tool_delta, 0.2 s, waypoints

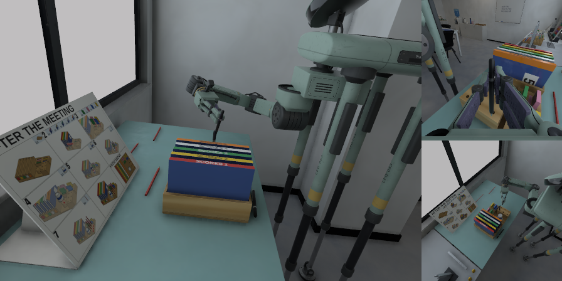R 62 297 885, 44 25 -87, -89 -5 -46, 10. Base. Camera 1269, 4 41 91, 99 -10 0

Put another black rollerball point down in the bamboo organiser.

R505488531483520507497 B500500500
